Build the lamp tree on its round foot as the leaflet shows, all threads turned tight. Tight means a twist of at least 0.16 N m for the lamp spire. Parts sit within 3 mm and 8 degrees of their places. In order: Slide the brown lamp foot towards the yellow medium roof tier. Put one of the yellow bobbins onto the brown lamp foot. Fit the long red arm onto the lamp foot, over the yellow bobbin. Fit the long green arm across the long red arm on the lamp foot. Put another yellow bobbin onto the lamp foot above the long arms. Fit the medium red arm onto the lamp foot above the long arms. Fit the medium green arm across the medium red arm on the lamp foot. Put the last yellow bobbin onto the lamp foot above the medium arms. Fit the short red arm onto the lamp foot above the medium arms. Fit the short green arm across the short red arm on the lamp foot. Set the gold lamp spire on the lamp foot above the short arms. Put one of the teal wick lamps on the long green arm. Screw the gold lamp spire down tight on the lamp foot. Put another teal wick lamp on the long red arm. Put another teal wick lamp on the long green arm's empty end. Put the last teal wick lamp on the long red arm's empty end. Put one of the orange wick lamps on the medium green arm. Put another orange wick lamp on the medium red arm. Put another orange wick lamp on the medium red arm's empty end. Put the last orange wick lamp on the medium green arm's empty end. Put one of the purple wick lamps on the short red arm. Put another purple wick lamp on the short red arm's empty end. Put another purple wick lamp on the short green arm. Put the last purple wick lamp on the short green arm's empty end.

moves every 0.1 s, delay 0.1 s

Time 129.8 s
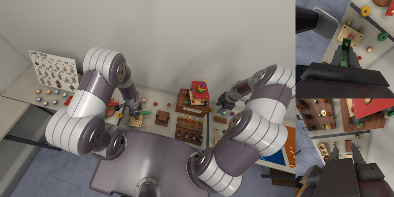C559 R615686338499600500519500598044e590574303 L475682327501600500484500599021e468558305

R522538530501504499500 L457470513500463501500
R520536527501503499500 L455475513499463501500
R513533519501502499500 L453481514499463501500
R505528509 L452486515500463501500
R501517503 L449492516500463501500
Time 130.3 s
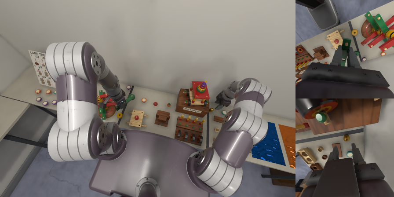C559 R625708353499600499525501597044e596604311 L450667335501600500423501564021e454549299

L447495517500464501500
L446498516500464501500
L447499516500464501500
L451500515500466501500
L458502513500471502500
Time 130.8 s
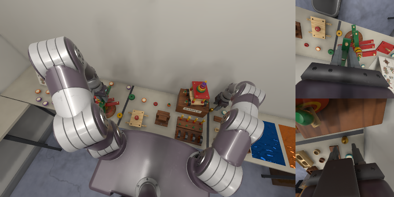C559 R626710353499600500526500597044e596606312 L427665342501600500401501511021e444552304

L472509509500481502500
L487515503500491501500
L496512500
L499504499501499500500
hold
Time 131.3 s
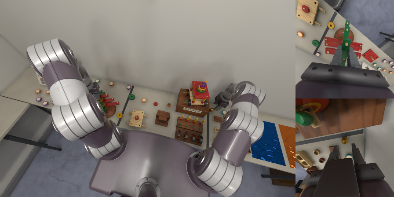C559 R626710353500600500526500597044e596606311 L415670346500600499402500482021e437557309

L500499499
R499501499 L500500499
R498510500 L499503499
R498521500 L499506499
R498529500 L499509499
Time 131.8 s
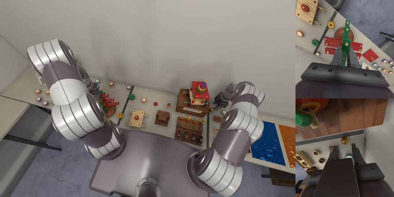C559 R626712353500600500526500597044e596607312 L414671346500600500402500482021e436558310

R499530500501501500500 L500509499
R500527499 L500509499
R500521498501500499476 L500508499
R500512499 L500507498
L500506499
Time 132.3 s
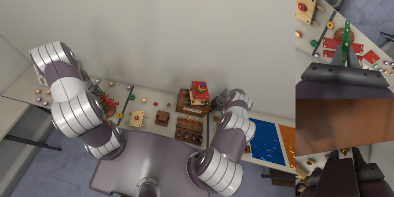C559 R625726353499600500526500597042e596621311 L414676346500600500402500482021e435561312

R500501499500500500500
hold
hold
L500499499
hold
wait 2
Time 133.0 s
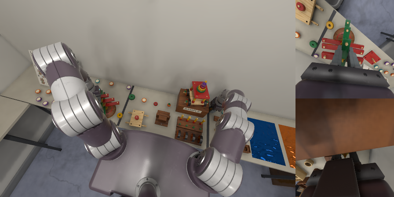C559 R625727354500600501526499597028e596623312 L414678346500600500402500482021e435562313

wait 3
L501501499
L501502499500500500516
hold
L500500499
hold
R500498499 L500497499
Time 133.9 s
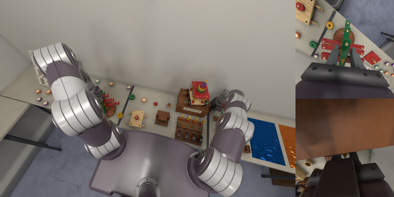C559 R625727354500600501526499597028e596623312 L415679346500600500402500482037e435562313

R500487499 L501487497500502500500
R500473498 L501474494500505500508
R498459493 L501461493500514500500
R496453486 L500453495500523500508
R495450478 L499449497500529500500
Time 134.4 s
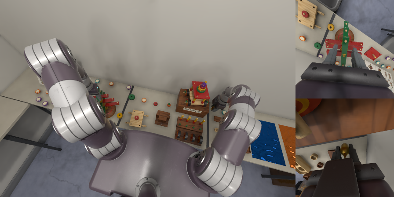C559 R625713351500600501526499597028e596605311 L415664344499600500400499500053e438553305

R494452472 L500450498499531500504
R493452469 L500457499499528500500
R492452468 L500467500499522500500
R492453469 L499482499500512500500
R490456469 L499494499
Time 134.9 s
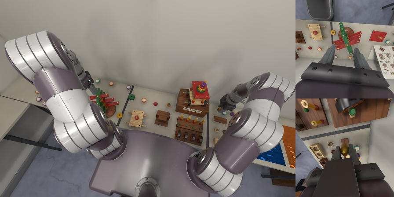C559 R622691338500600502526498597028e595582304 L414645344499600500408499540057e443545298

R482465471
R471476475
R458488484
R448496492
R444499500
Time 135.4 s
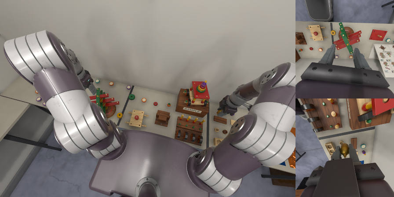C559 R608678327501600501526499597028e586563296 L414645345499600500409499541057e444545298

R444499506
R444499508 L500499499
R446499508
R453499506
R464499504
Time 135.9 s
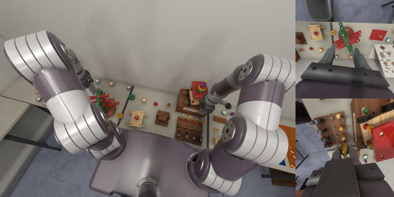C559 R580679330501600500526499597028e570559299 L415645344499600500409499541057e444545297

R480499502
hold
hold
hold
hold
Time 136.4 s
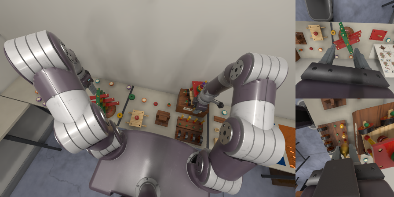C559 R573679331500600500526500597028e565559300 L415645345499600500409499541057e444545297

B500501500
B499506500
B499514500
B498525499
B496536499
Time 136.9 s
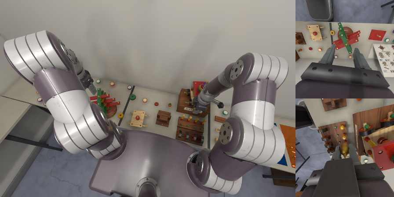C559 R572679332499600501526500597028e564559301 L414644345499600500409499541057e443545297

B495545499
B495553500
B494559499
B493564499
B493567499
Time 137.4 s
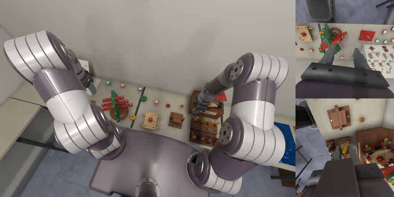C559 R572679331500600500526500597028e564559300 L414645344499600500409499541057e444545297

B493568499
B493568499
B493566499
B494563499
B494557499
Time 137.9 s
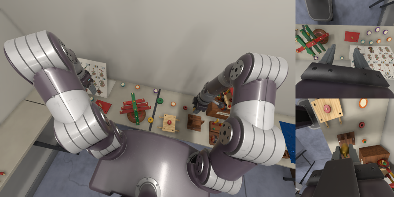C559 R573678331500600500526500597028e565559300 L415645345499600500409499541057e445545297

B495549499
L503498498500500500500 B496541500
B497532500
B498521500
B499510499
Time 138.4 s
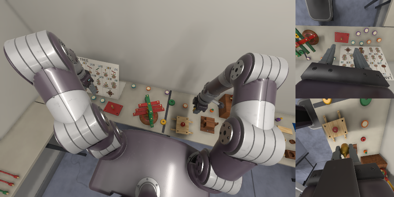C559 R574678331500600500526500597028e567559300 L416645344500600500409500541057e447544297

hold
hold
hold
hold
hold
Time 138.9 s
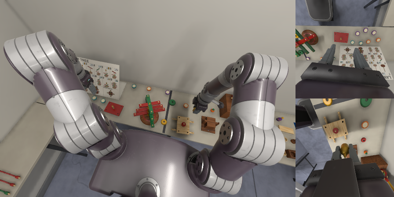C559 R572679332500600501526500597028e564559301 L414645345499600500409500541057e443545298

hold
hold
hold
R488496500 L499511504501503500500
R472493502 L496524509502507499500
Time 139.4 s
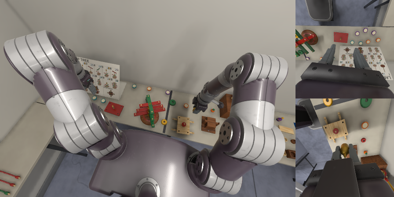C559 R572678332500600500526500597028e565559301 L414645345499600500409499541057e444545297

R458490505 L492537515503510498500
R450489506 L490545518504511498500
R446488507 L490548520504512498500
R447488506 L491548520504513498500
R447488506 L492548519505513498500
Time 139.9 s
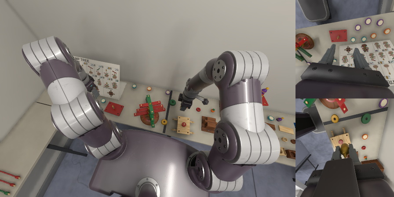C559 R549673335501600501526499597028e551556299 L411667354504600504418501558057e436556310

R447488506 L493548519505513498500
R447488506 L493548519504513497500
R447488506500499501500 L492548520504512497500
R447488506 L492548520504512497500
R448488506 L492548519504513498500
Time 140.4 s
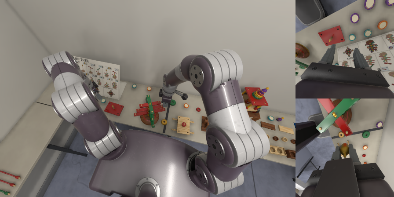C559 R518667338500600500525499597028e533555297 L406695365512599509435501576057e424582325

R453490506 L492547519504513498500
R461494504 L493545517504511497500
R475504502 L496539511503507498500
R488512500 L499531504
R498511499 L501517501
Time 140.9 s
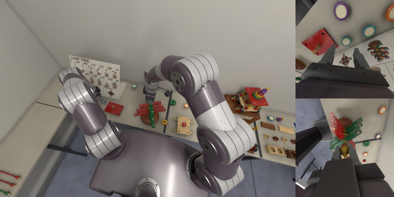C559 R502666340500600500525500597028e526557297 L404715372518598510448501585057e420603330

L501505499501501501500
hold
L500498498501500500500
L500499499
hold
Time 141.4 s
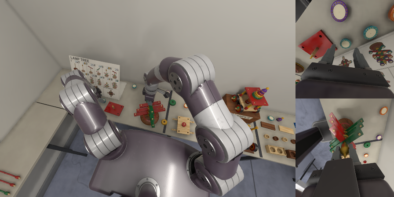C559 R501668340499600500525500597028e524559299 L403718372517598511449499586057e419607331

L501501499
R500500500 L500510500
R499502500 L499520500
R498504500 L500525499
R499505500 L500522499500500500475
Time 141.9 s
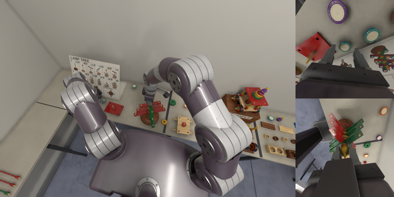C559 R501669341499600500525500597028e524560299 L403724373518598511449500586057e418612331

R501506499 L501513499
R502506498
R501504498
hold
hold
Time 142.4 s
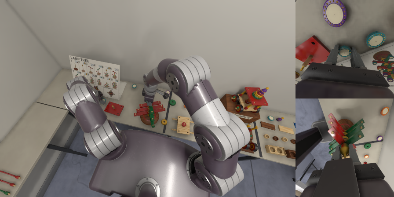C559 R501672341499600500525500597028e523562301 L403729373517598511448500586039e418618332

L501500499500500500490
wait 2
R500501499500523500500
R500501499500546500500
R500501499500557500500
R500501499500558500500
R500501499500558500500
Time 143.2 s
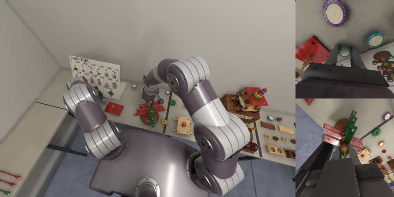C559 R501672341500600500577500564028e523562301 L403729373518598511448500586039e418618332

R500501500500558500500
R501501500500558500500
R501501500501559500500
R501502500501559500500
R501502500500558500500
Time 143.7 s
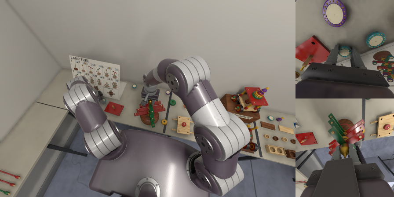C559 R501672341500600501594501466028e523562301 L403729373518598511448500586039e418618332

R501502500500558500500
R501502499500558500500
R501502499500559500500
R502502499500559500500
R502502499500558500500
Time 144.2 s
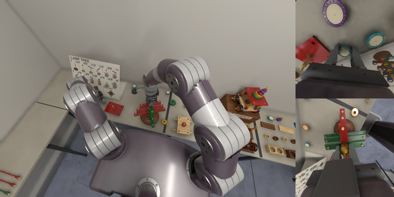C559 R500672341500600500518500402028e523562301 L403729373518598511448500586039e418618332

R502502499500558500500
R502502499500558500500
R502502499500555500500
R501502498500536500500
hold
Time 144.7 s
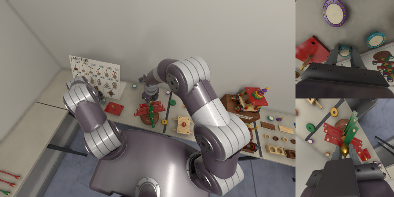C559 R501672341500600500428500431028e523562301 L403729373518598511448500586039e418618332

hold
hold
R501502498500500500513
hold
hold
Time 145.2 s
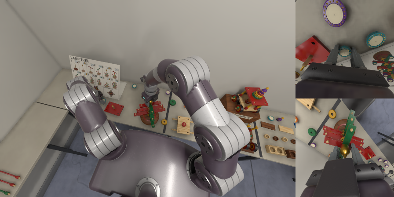C559 R501672341500600500425500434041e523562301 L403729373518598511449500586039e418618332

hold
R501499499500488500500
R501499499500466500500
R501499499500449500500
R501499499500443500500
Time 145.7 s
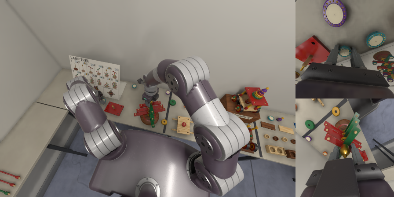C559 R501673341500600500449500414041e523562301 L403729373518598511449500586039e418618331

R501499499500442500500
R500499499500442500500
R500499499500442500500
R501499499500442500500
R501500499500442500500
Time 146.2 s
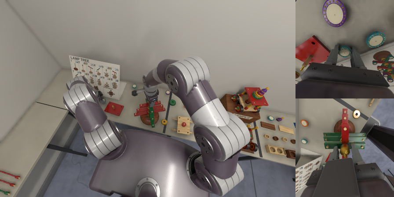C559 R501672341500600501548501412041e523562300 L403729373518598511449500586039e418618331

R501500499500443500500
R501499499500443500500
R501499499500442500500
R500500499500442500500
R500500499500442500500
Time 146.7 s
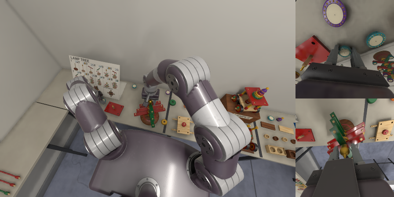C559 R501672341500600501600500497041e523562300 L403729373518598511449500586039e418618331

R501499499500442500500
R501499499500443500500
R501499499500443500500
R500499499500442500500
R501499499500442500500
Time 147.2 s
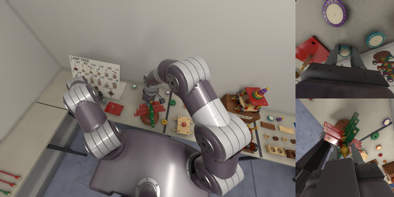C559 R501672341499600501553500585041e523562300 L403729373518598511449500586039e418618331

R501500498500442500500
R501500498500442500500
R501499499500443500500
R501499499500443500500
R501499499501442500500
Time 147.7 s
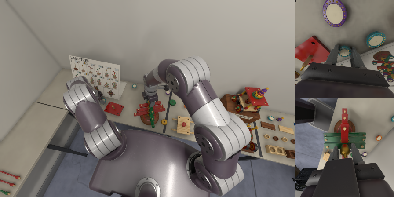C559 R501672341499600500454500589041e523562301 L403729373518598511449500586039e418618331

R500500499501442500500
R500499499500442500500
R501499499500442500500
R501499499500442500500
R501500499500455500500
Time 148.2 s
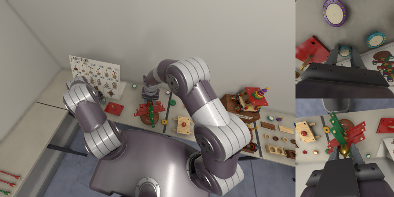C559 R501672341500600500400500494041e523563301 L403729373518598511449500586039e418618331

R500499499500477500500
R501499499
hold
hold
hold
hold
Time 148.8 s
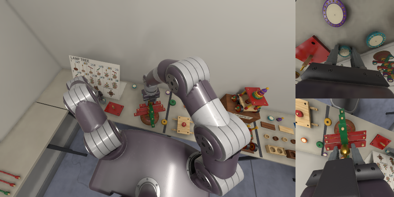C559 R501672341500600500403500474041e523563301 L403729373518598511449500586039e418618331

R501499498
hold
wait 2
R501500499500500500460
hold
hold
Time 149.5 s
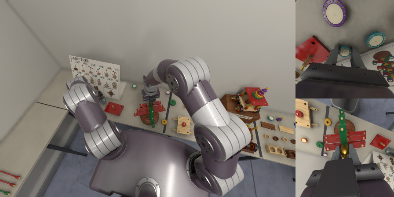C559 R501672341500600500403500474028e523563301 L403729373518598511448500586039e418618332

hold
R501499499500512500500
R501499499500534500500
R501499499500551500500
R501499499500557500500
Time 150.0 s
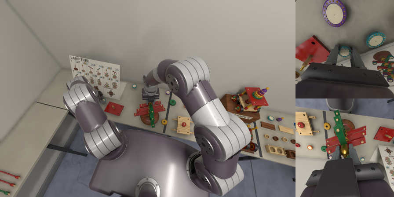C559 R501672341500600500400500505028e523563301 L403729373518598511448500586039e418618331

R502500499501558500500
R502500499501558500500
R502500499500558500500
R502500499500558500500
R502500499500558500500
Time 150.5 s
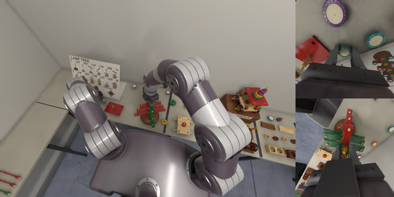C559 R501673341500600500454500589028e523563301 L403729373518598511448500586039e419617332

R502500499500558500500
R502500499500558500500
R502500499500558500500
R502500498500558500500
R502500498500558500500
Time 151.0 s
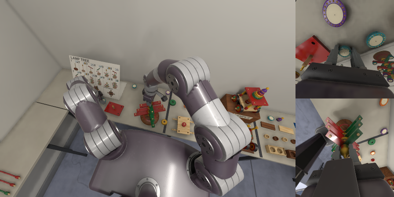C559 R501673341499600500553500585028e523563301 L403729373518598511448500586039e418617332

R502500498500558500500
R502500498500558500500
R502500498500558500500
R502500498500558500500
R502500498500558500500
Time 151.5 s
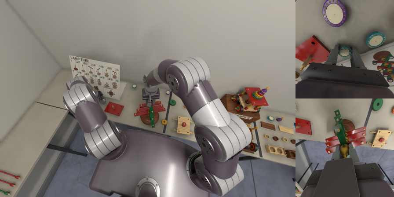C559 R501673341499600501600501497028e523562300 L403729373518598511449500586039e418617331

R502500498500558500500
R502500498500558500500
R501500498500558500500
R501500498500558500500
R501500498500558500500
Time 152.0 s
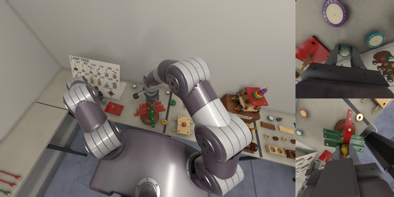C559 R501673341500600501548501412028e523562300 L403729373518598511449500586039e418617331

R501500498500558500500
R501500498500558500500
R501500498500558500500
R501500499500557500500
R501500499500545500500
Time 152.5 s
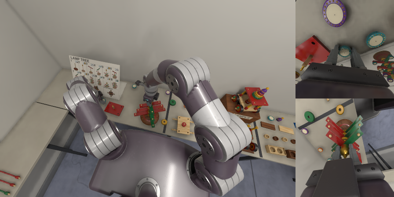C559 R501673341500600501448501415028e523563300 L403729373518598511449500586039e418618331

R501500499500523500500
hold
hold
R501500499500500500513
hold
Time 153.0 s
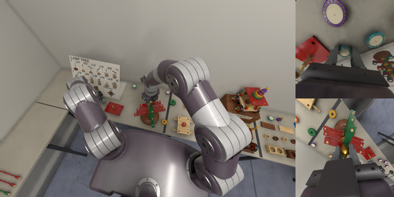C559 R501673341500600500425500434039e523563300 L403729373518598511448500586039e418618332

hold
hold
R501499499500496500500
R501499499500477500500
R501499499500456500500
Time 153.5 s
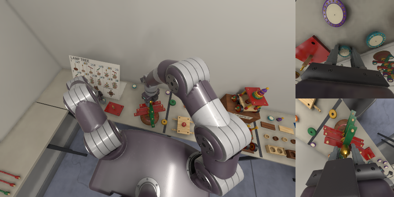C559 R501673341500600500428500430041e523563300 L403729373518598511449500586039e418618331

R500499499500445500500
R500499499500442500500
R500499499500442500500
R501499499500442500500
R501499499500442500500
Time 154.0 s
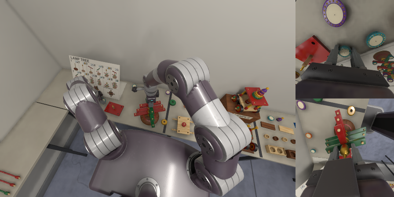C559 R501673341500600501529501404041e523563300 L403729373518598511449500586039e418618331

R501499499500442500500
R501500499500443500500
R501500499500443500500
R500499499500442500500
R500499499500442500500
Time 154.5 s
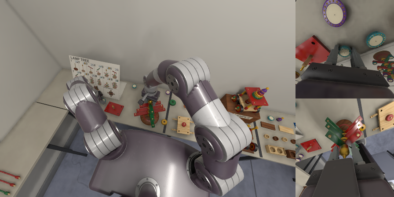C559 R501673341500600501594501467041e523563300 L403729373518598511449500586039e418618331

R500499499500442500500
R501499499500442500500
R501499499500442500500
R501499498500442500500
R501500498500442500500
